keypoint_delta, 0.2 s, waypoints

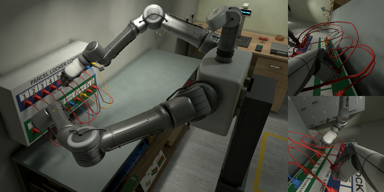R -378 684 1116, -57 78 28, -46 -2 -89, 4, tips 16 36 134, 17 63 135, 7 48 68, -11 46 61. L -452 852 978, -55 77 31, -46 3 -89, 3, tips 16 -37 134, 17 -64 135, 7 -49 68, -11 -46 60. Base. Camera 1028, 2 56 83, 100 -3 0

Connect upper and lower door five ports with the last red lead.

R500500500498500496502500504t501506499i501494498m500500500r500499500 L501499499501500504497501496t500492498i500508498m500500500r500500500 B500500500
